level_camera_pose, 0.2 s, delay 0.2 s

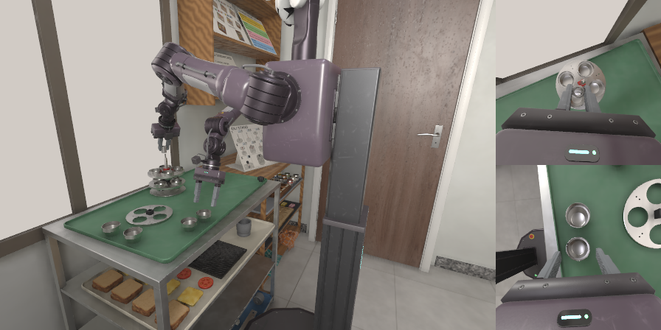R -155 385 871, -16 94 -31, -89 0 46, 68. L -379 237 1131, -29 87 40, 81 0 59, 22. Base. Camera 464, 0 27 96, 100 -1 0
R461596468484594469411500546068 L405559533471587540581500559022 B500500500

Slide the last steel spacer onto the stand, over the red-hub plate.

R460599465486594469409500541068 L405559533471587540581500559013
